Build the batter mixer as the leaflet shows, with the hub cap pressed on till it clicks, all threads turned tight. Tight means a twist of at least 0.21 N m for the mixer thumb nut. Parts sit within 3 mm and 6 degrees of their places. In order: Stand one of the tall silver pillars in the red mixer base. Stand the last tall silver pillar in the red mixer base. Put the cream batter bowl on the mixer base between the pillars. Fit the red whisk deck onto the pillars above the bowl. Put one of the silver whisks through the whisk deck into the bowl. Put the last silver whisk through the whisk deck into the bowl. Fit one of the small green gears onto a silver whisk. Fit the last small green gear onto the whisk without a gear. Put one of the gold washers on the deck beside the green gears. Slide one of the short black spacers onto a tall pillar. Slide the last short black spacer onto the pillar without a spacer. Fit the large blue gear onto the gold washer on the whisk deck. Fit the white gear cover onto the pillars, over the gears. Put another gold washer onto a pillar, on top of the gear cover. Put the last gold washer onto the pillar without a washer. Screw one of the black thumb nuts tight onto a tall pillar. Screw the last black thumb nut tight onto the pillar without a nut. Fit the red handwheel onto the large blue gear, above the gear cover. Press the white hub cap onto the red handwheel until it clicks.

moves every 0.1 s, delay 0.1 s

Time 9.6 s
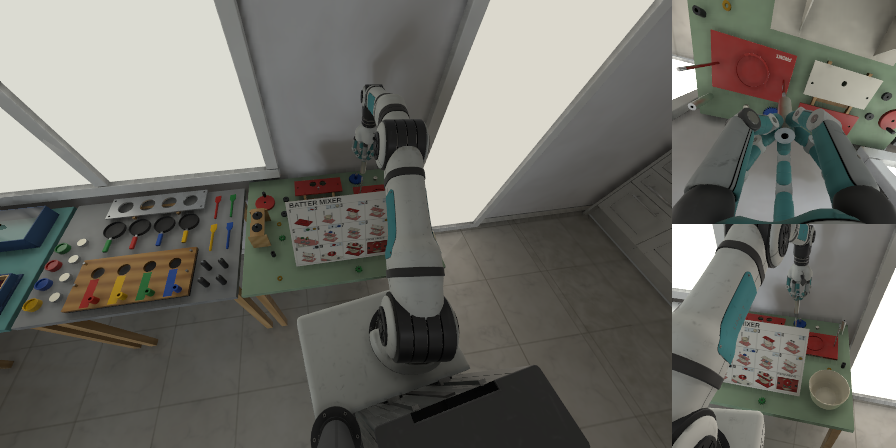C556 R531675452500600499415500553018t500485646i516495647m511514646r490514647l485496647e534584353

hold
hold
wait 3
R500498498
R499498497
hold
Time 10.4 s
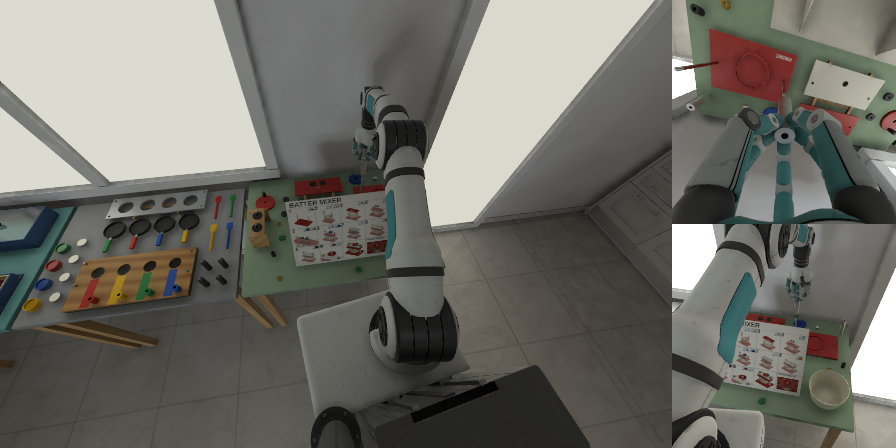C556 R531675451500600500415500553018t500485646i516495647m511514646r490514647l485496647e534584353

hold
R501499499i482509488r514486488l518502490
hold
R501501499
R501503499501500499500
R501504500
R501504500
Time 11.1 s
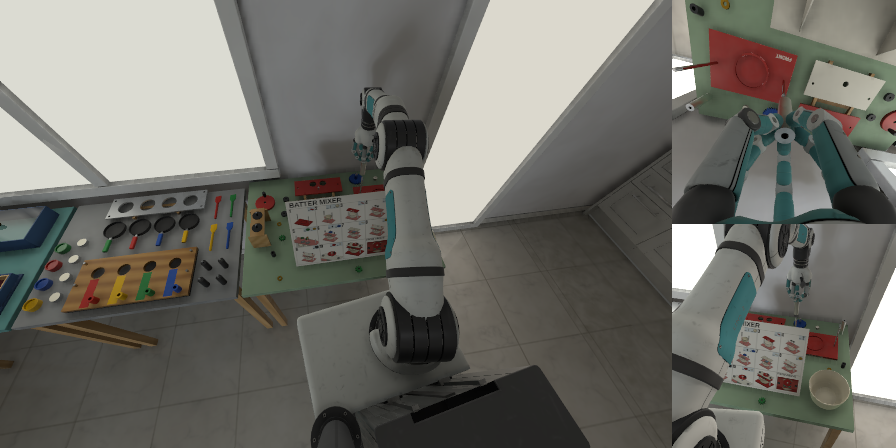C556 R531677452501600500415500553018t500485646i516495647m511514646r490514647l485495647e533584354

R502505499
R501505499
R501504499501501500500
R500504499
R501504499
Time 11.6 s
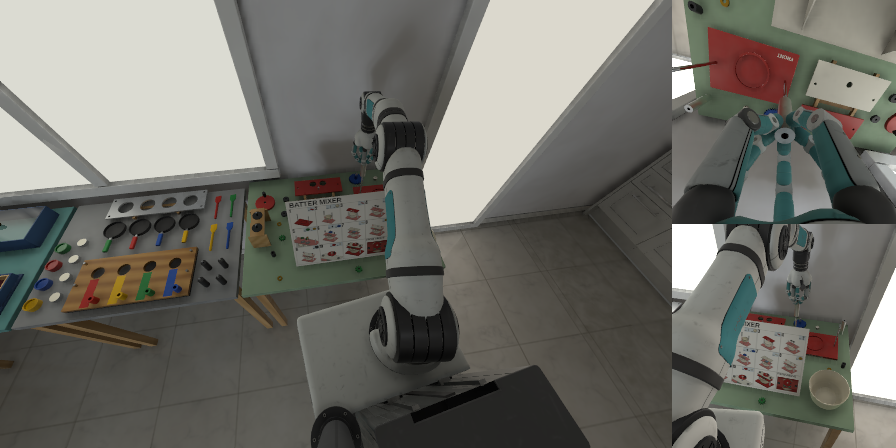C556 R531680452501600501415500553018t500485646i516495647m511514646r490514647l485495647e534585354

R501505499
R501504499
R500504498
R500505498
R500505499
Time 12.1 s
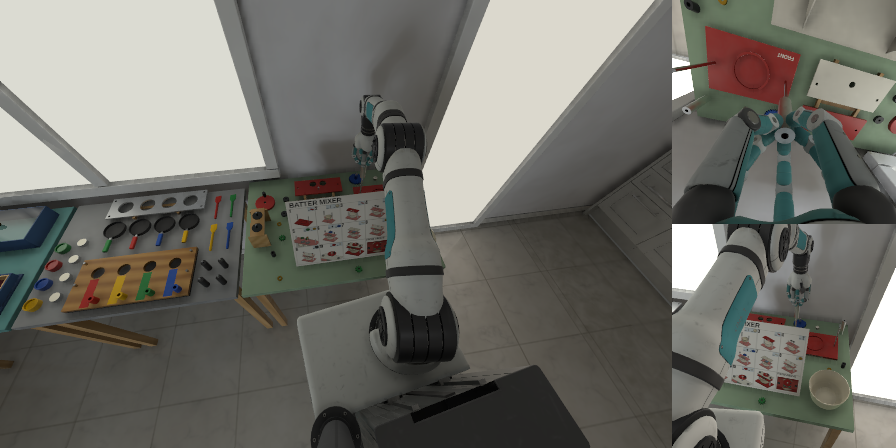C556 R531683452501600501415500553018t500485646i516495647m511514646r490514647l485495647e534587355

R501505499
R501505499
R500504498
R500504499
R500504499
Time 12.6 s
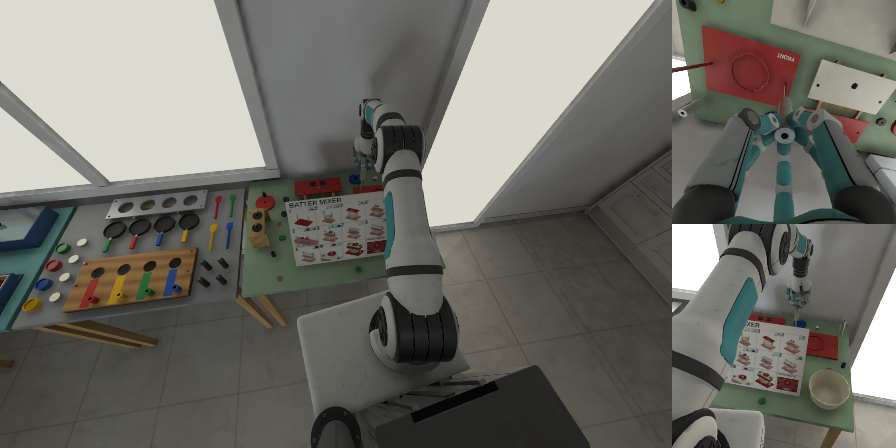C556 R531686452501600501415500553018t500485646i516495647m511514646r490514647l485495647e534589355

R501504499
R501504499
hold
R500499499
hold
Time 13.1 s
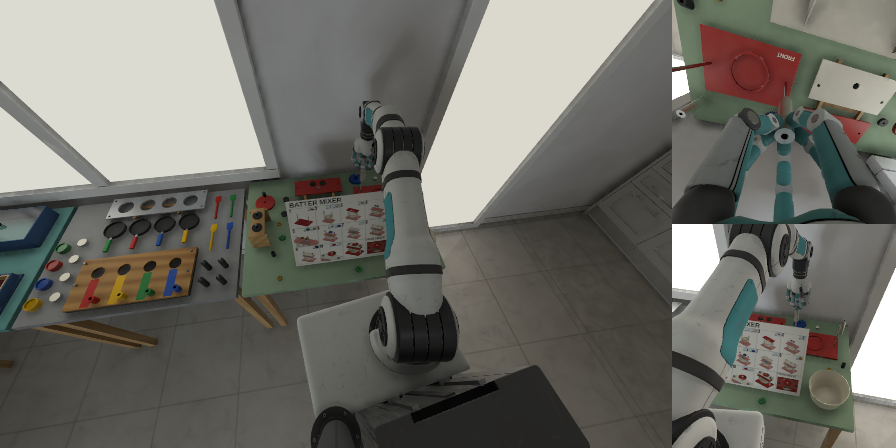C556 R532687453501600501415500553017t500485646i516495647m511514646r490514646l485495647e534589356

hold
R501499498
hold
hold
R500498498
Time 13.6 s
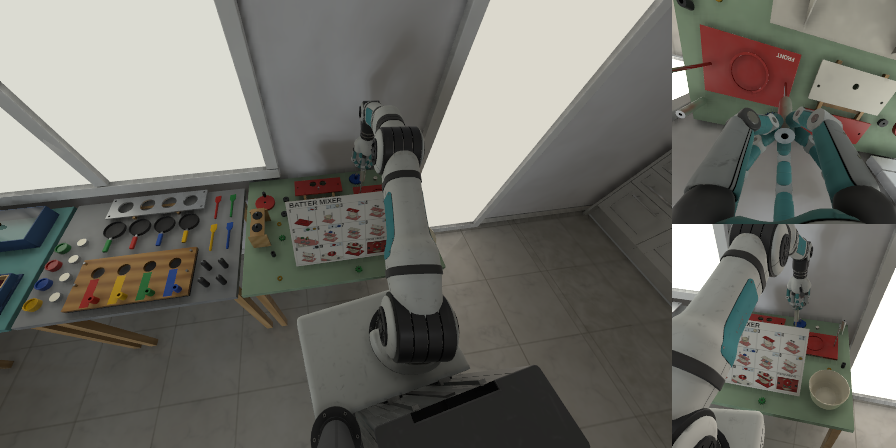C556 R532687452501600501415500553017t500485646i516495647m511514646r490514646l485495647e534589355

hold
R500497498
R500498498
hold
R500501498
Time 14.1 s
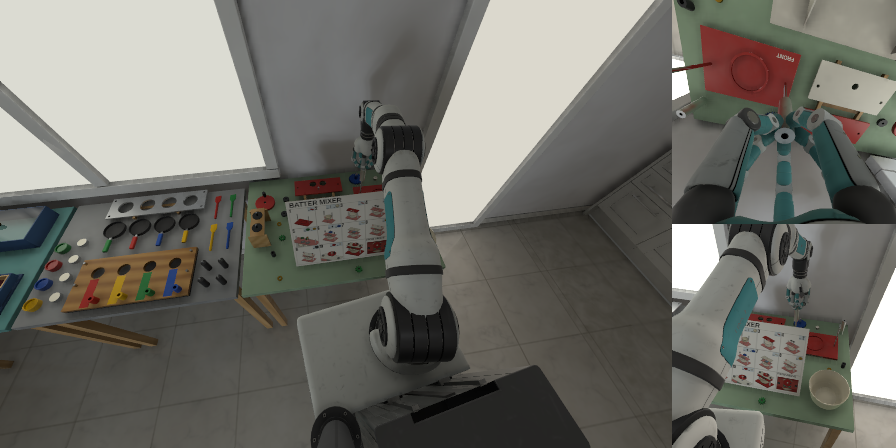C556 R531687452501600501415500553017t500485646i516495647m511514646r490514646l485495647e534588355

R500503499
R500503499i482509489m489484488r513486490l517502491
hold
hold
R500507498
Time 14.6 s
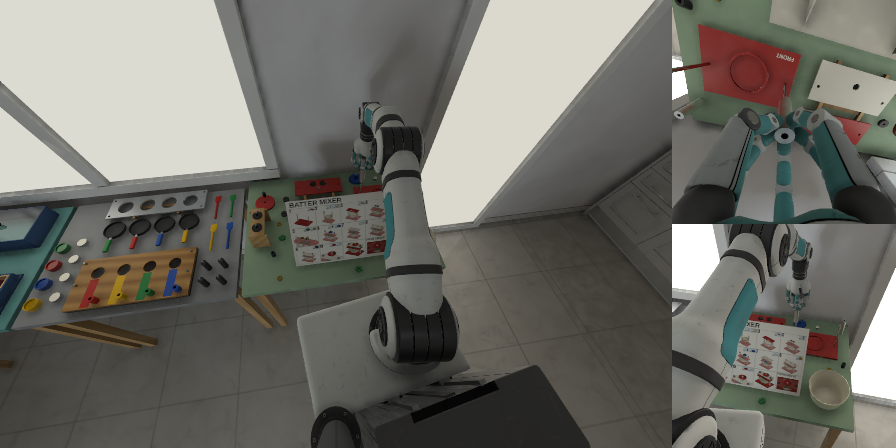C556 R531688452501600501415500553018t500485646i516495647m510514646r490514647l485495647e533589355

R500517498
R501528499
R501534499
R501538499
R500537499
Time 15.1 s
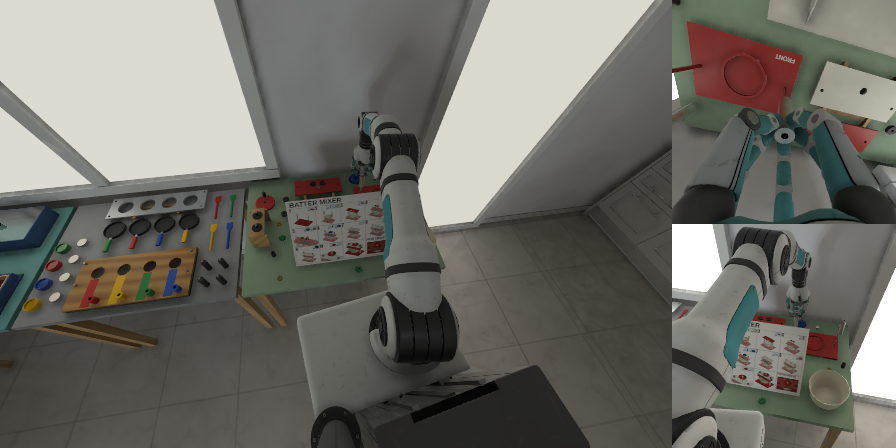C556 R531702452501600501415500553018t500485646i516495647m510514646r490514647l485495647e533599358

R500537499
R500536498
R500529498
R500520499
R501510499i482508489m490483488r514486489
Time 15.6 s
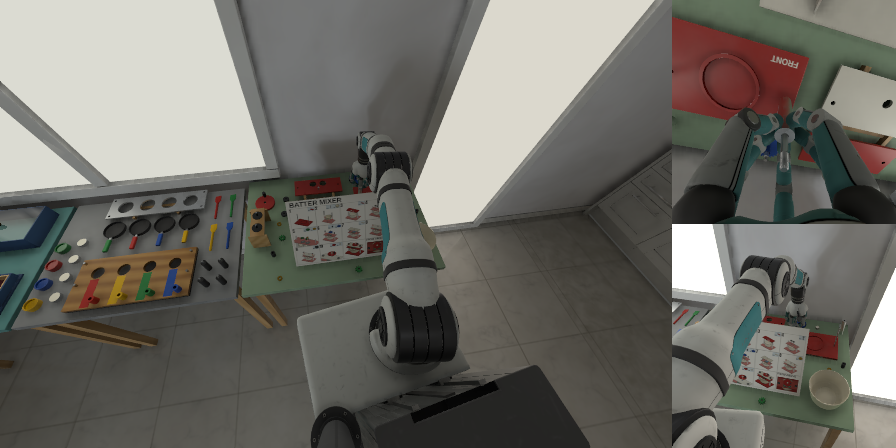C556 R531720452501600501415500553018t500485646i516495647m510514646r490514647l485495647e533612360

hold
hold
hold
Rt500509495i486506492m492487491r511490492l513502493
R500498499t500503499i495502498m497495498r504496498l505501498
Rt500499500i501500500m500501500r499500500l499500500
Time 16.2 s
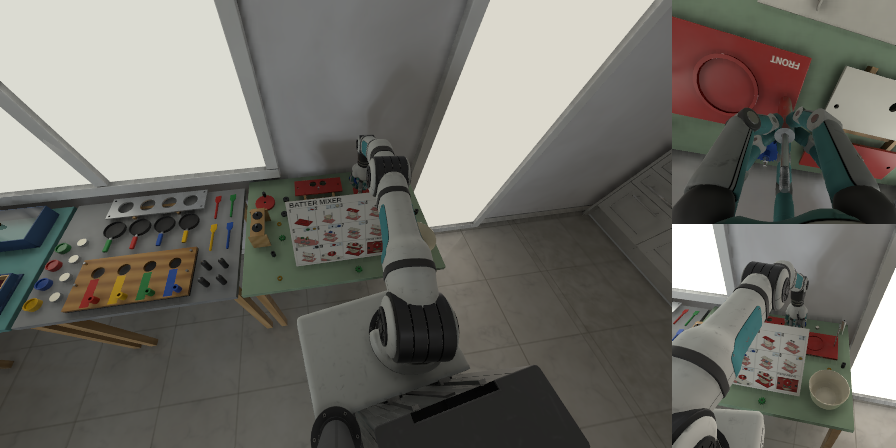C556 R531722452501600501415500553018t500485646i516495647m511514646r490514647l485495647e533613360

Rr500501500
Rt500499499m500500499r500501499
Ri501500499m501500499r500501499l500499499
Rt500497499i503499499m502502499r499502499l498499499
R500498498t500493500i507498499m504506500r496505500l493497499
R500490498i505498500r497504500
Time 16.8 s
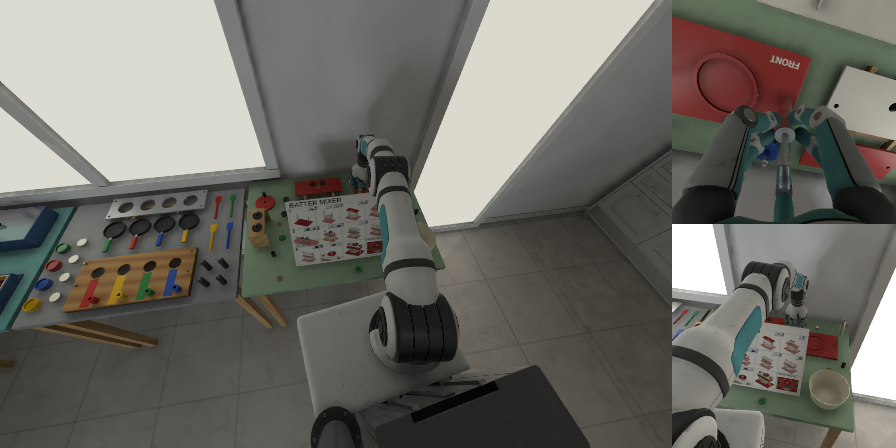C556 R531721452501600501415500553026t500480646i520494646m513517646r488517646l481494646e533612360

R501481498m502503501l495498501
R502469498
R502460496m499499500
R503454494m499499500l501500500
R505455492
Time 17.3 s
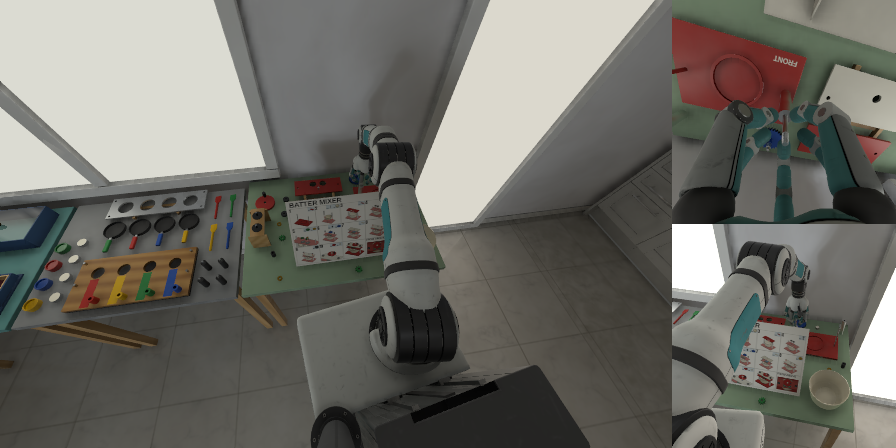C556 R532705451501600501415500553034t500476646i524492647m515520646r485520647l476492647e534597358

R507457490
R509460487499500500500
R511463484
R513466482
R515469479
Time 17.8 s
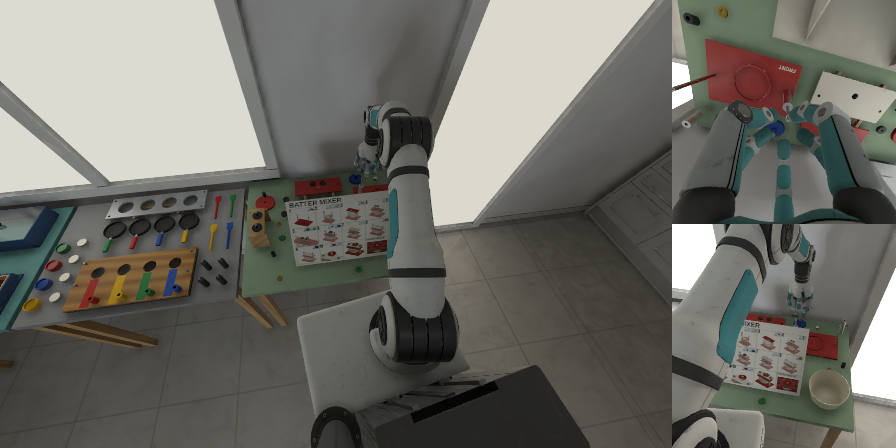C556 R537685444501600501415500553033t500476646i524492647m515520646r485520647l477492647e536578351

R516472476
R518476474
R520479472
R521483469499500501500
R523486467
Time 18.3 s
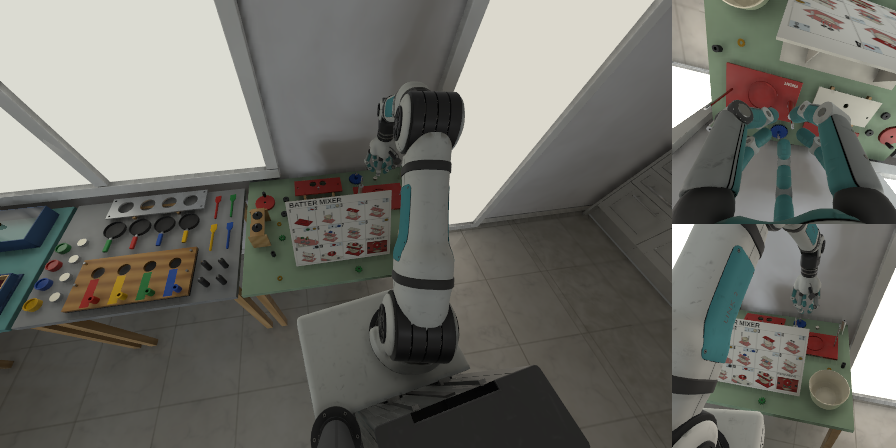C556 R546673430500600501415500553033t500476646i524492647m514520646r485520647l477492647e540561340

R524489465
R524492465
R520495470
R516497477
R509499487
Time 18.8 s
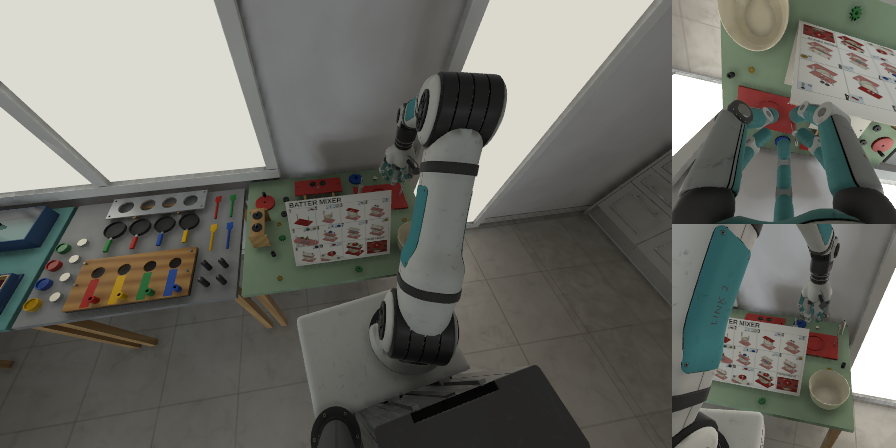C556 R557669414500600501415499553033t500476646i524492647m514520646r485520647l477492647e544551330

R504499495
hold
R500499499
hold
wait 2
B504500499
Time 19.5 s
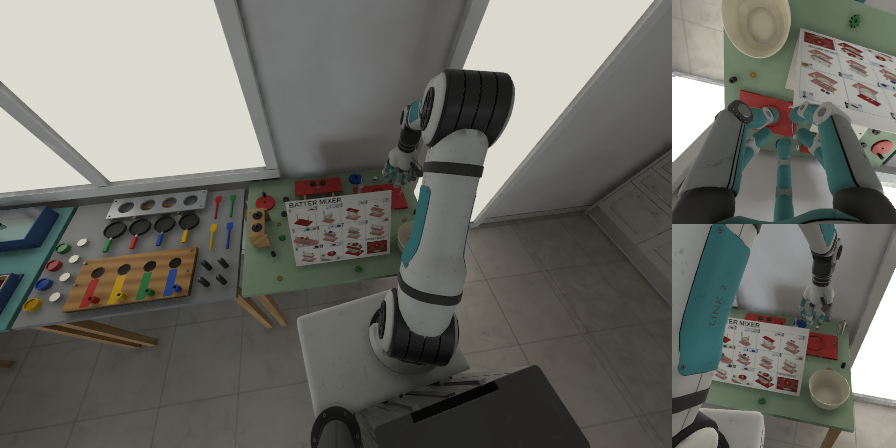C556 R558669413500600500415500553033t500476646i524492647m514520646r485520647l477492647e545550329

B511501496
B519502494
B527502492
B534502490
B540502487
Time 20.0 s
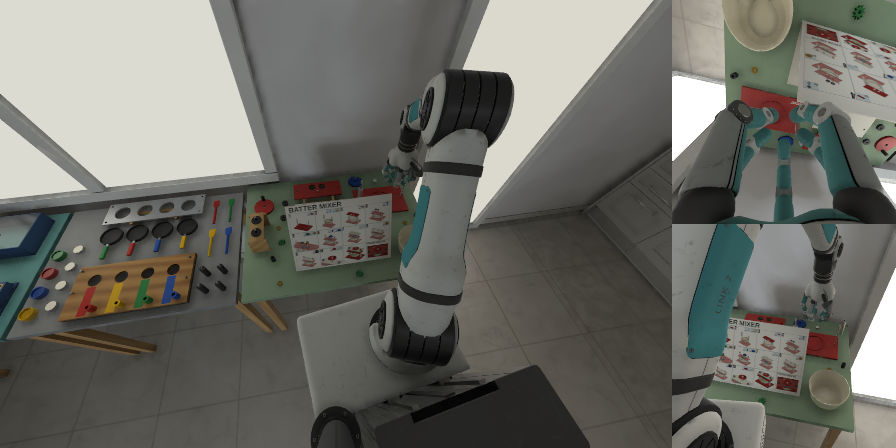C556 R558669414500600500415500553033t500476646i524492647m514520646r485520647l477492647e544550332

B544503486
B547503485
B549503484
B549503484
B548504485
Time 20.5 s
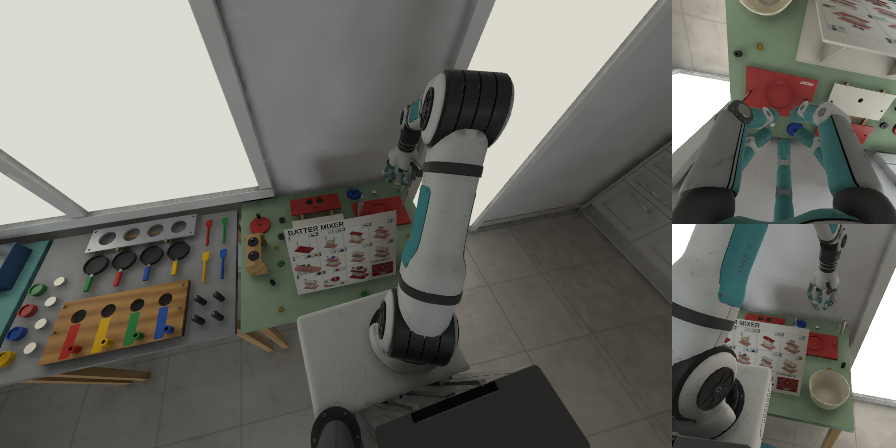C556 R558669413500600500415500553033t500476646i524492647m514520646r485520647l477492647e544550332

B546503485
B543503486
B539502488
B533502490
B526502491
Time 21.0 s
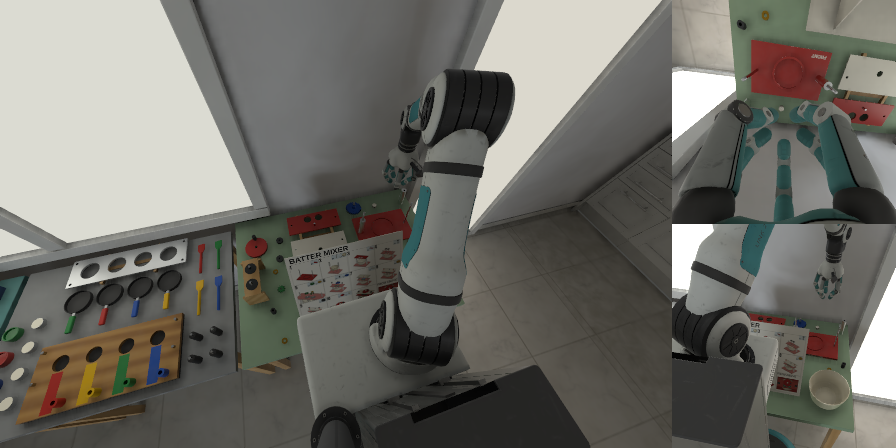C556 R558669413500600500415500553033t500476646i524492647m514520646r485520647l477492647e545550330

B519502493
B511501496
hold
hold
R501491499t500498500i501500500m501501500r499501500l498500500 B500500500
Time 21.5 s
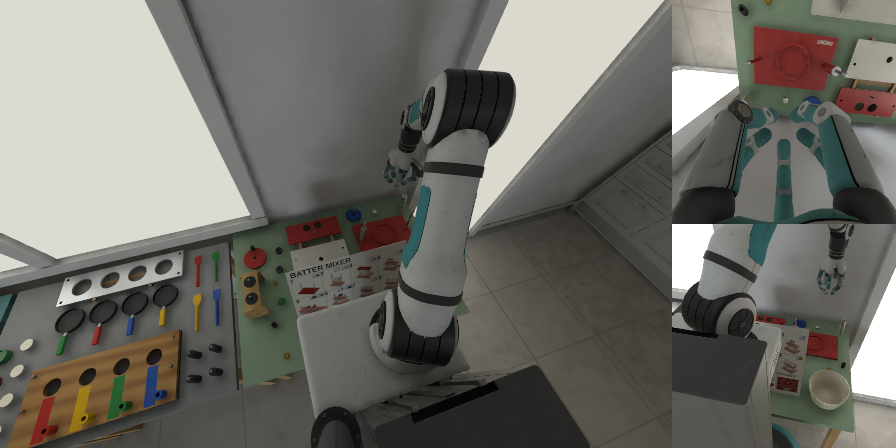C556 R558669412500600500415500553033t500476646i524492647m514520646r485520647l477492647e545550328

R501485502500501500500t500496500i503499500m502503500r498503500l497499500
R505489507500503500500l497499500
R511501511500505500500
R518517517500507500500
R521530521500509500500
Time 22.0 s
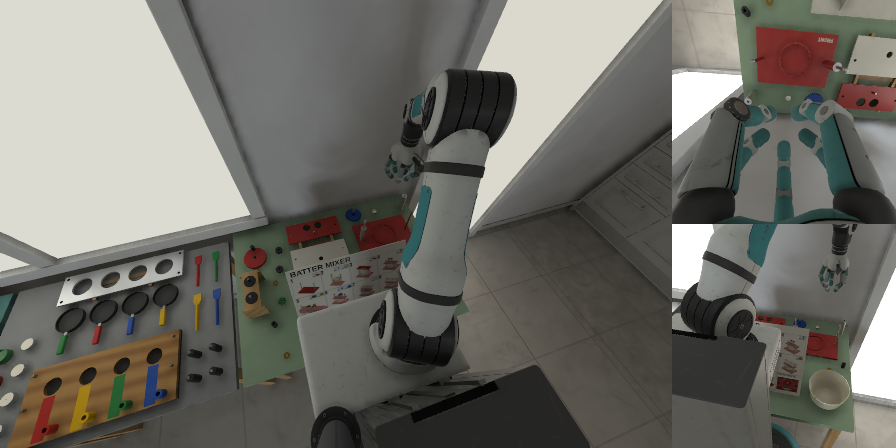C556 R562667417500600500418500558040t500472646i526491647m516522646r484523647l474492647e547553332

R523539523500510500500
R523541524500510500500
R523541523501510500500
R522541523501510500500
R521542522501510500500
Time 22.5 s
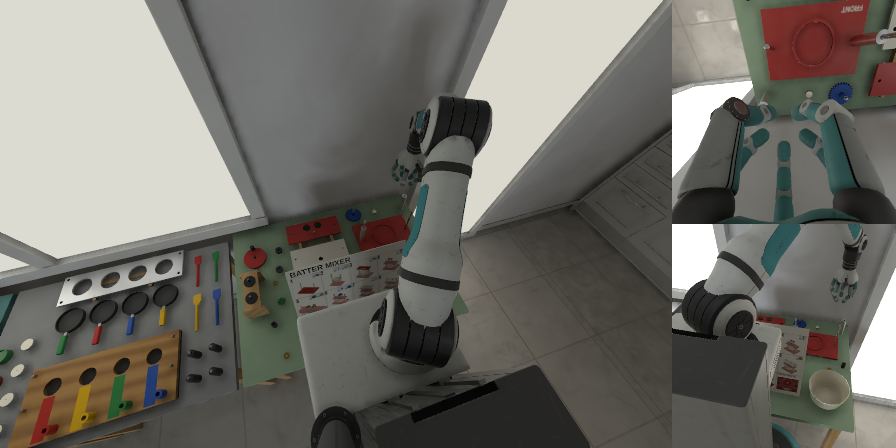C556 R573688429500600499430500571041t500472646i527491647m516523646r483523647l474492647e554574346

R520543521501509499500
R516545517501507499500
R512545512501505500500
R507538506501503500500
R503527502
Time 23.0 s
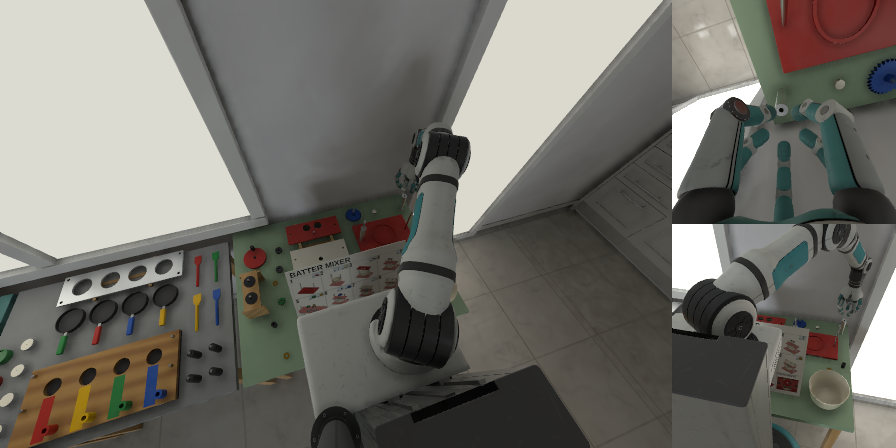C556 R582712439499600499440500580041t500472646i527491647m516523646r483523647l474492647e559598355

R500514500
hold
R499499499
hold
hold
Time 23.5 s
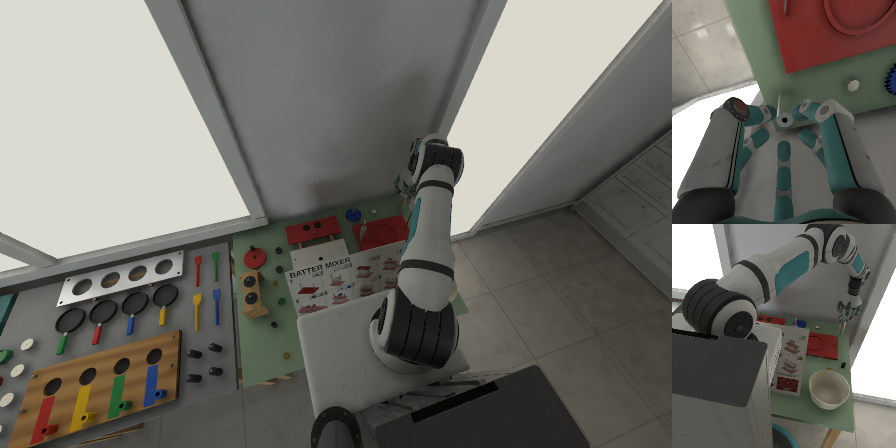C556 R582718439500600500441500580041t500472646i527491647m516523646r483523647l474492647e559601355

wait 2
R500505499500501500500
R499512499
R499517499
R499517499
R500511499
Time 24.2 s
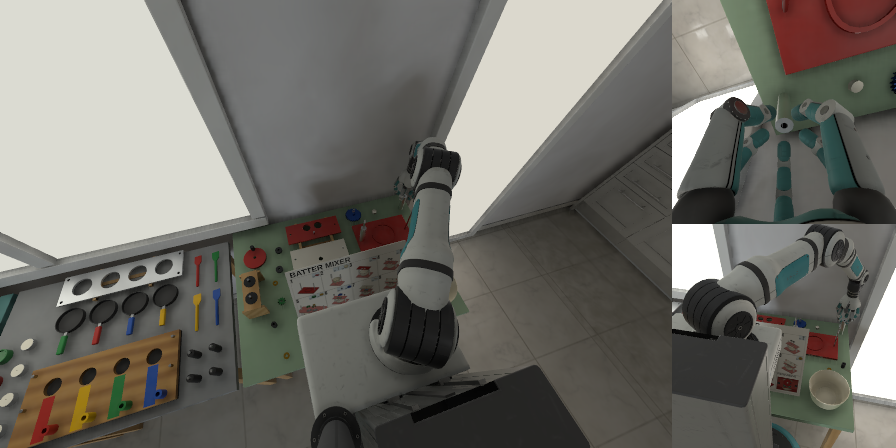C556 R582723439500600500441500581041t500472646i527491647m516523646r483523647l474492647e559607356

R500504498
hold
hold
hold
Rt500503500i497501500m498497500r502497500l504501500
Rt500504500i495502500m497496500r503496500l505502500
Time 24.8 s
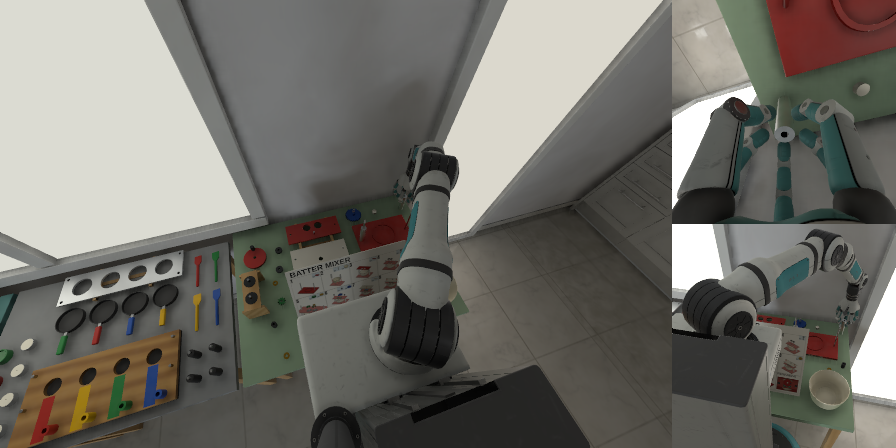C556 R582725439500600500441500581041t500472646i527491647m516523646r483523647l474492647e559608356

Rt500504500r503496500l505502500
Rt500504501i495502500m497496500r503496500l506502500
Rt500504501i495501500m497496500r503496500l506502500
Rt500505500i495501500m497496500r503496500l506502500
Rt500506500i495502500m497496500r503496500l506502500
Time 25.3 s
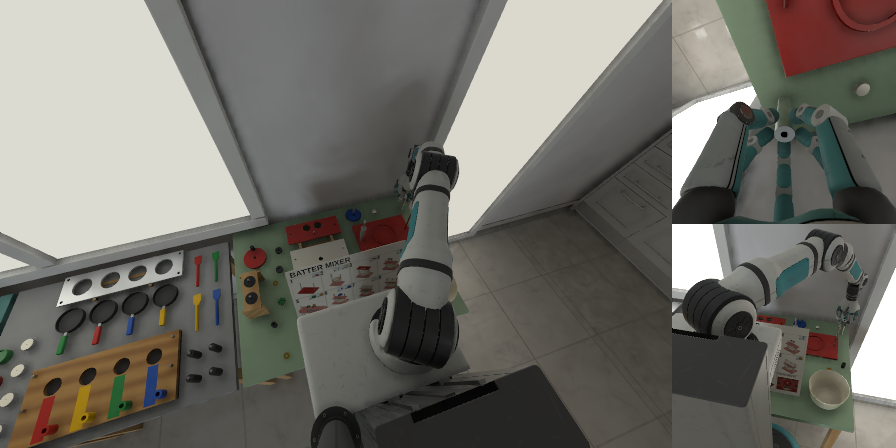C556 R582725439500600500441500581027t500478647i520494647m512517647r488517647l482494647e559608356

Rt500506500i495502500m497496500r503496500l506502500
Rt500505500i499500500m497496500r503495500l502500499
Rt500503498i494501497m497496497r503496497l506502496
Rt500508495i487504493m493490493r507490493l513504492
Rt500513492i481506489m489485489r511486489l519506489
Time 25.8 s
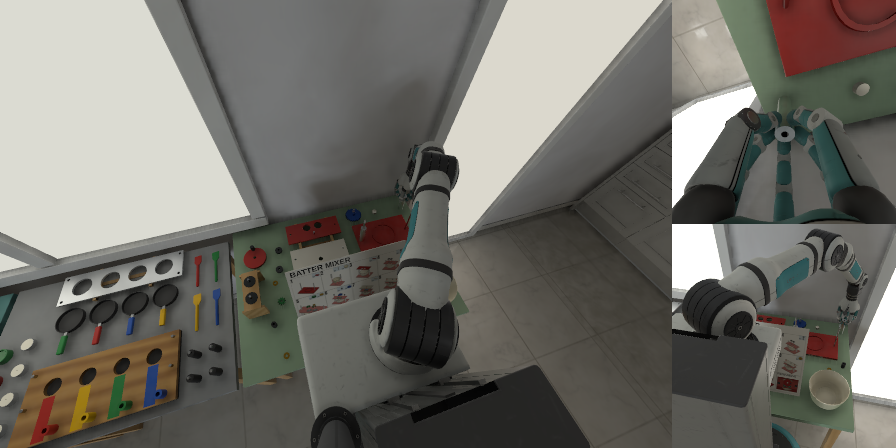C556 R582725439500600500441500581020t500482648i517494647m511515647r490514647l484495647e559608356

R499494499t500514492i481507488m489484489r511485489l520506488
R499485498
R500473496t500512493
R500461491
R500453484
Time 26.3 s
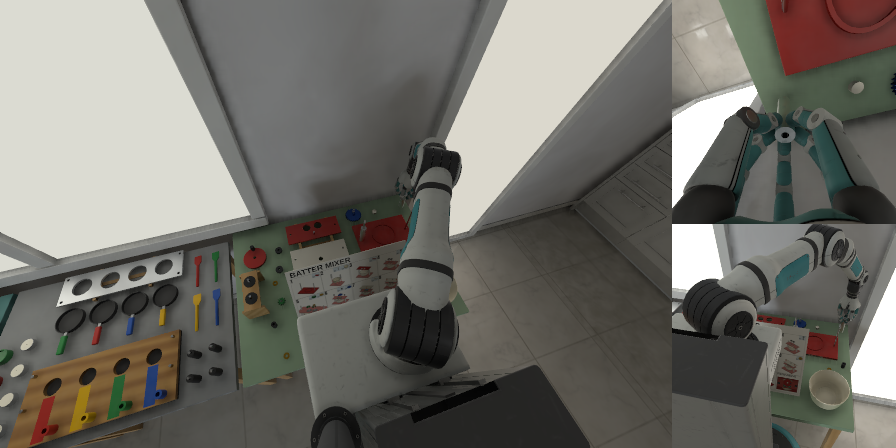C556 R582718438500600500441500581018t500483646i516495647m510514647r490514646l486496647e559598354

R499451478
R499453473
R499456470
R500457468
R500458467
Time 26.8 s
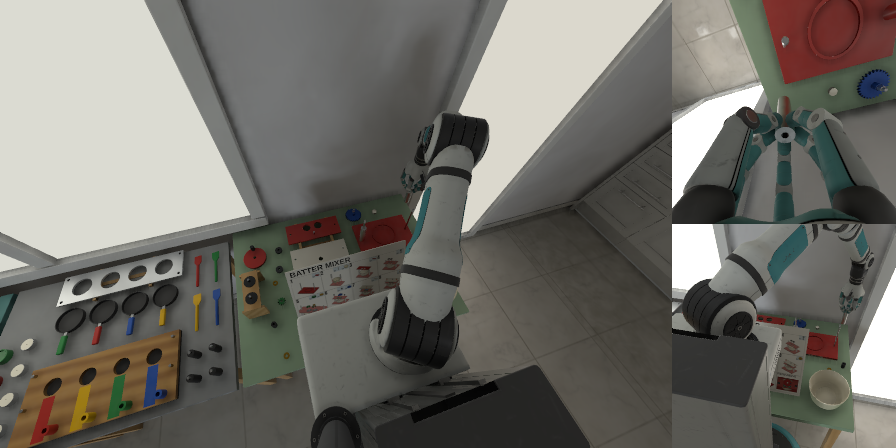C556 R582694426500600501441499581018t500483646i516495647m510514647r490514646l486496647e558571343

R500458467
R500459467
R500465469
R499475473
R499489481i482507489m489484489l519504489
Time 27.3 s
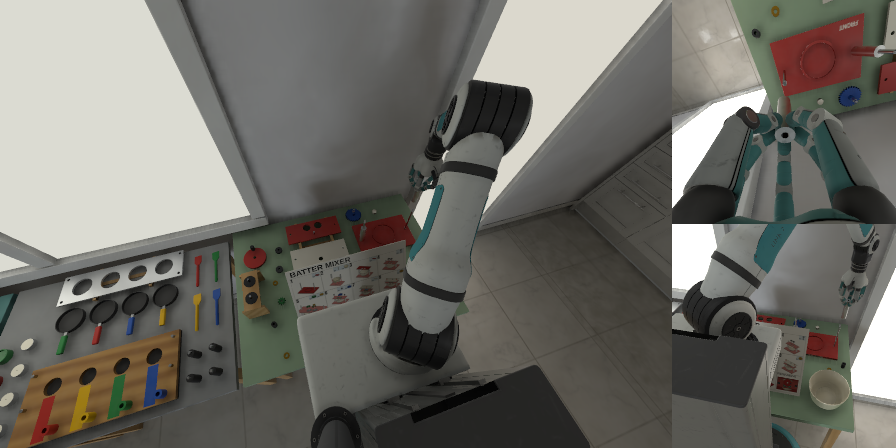C556 R582674409500600501441499581018t500483646i516495647m510514647r490514646l486496647e555552329

R500504489
R501510495
R500507497
hold
hold
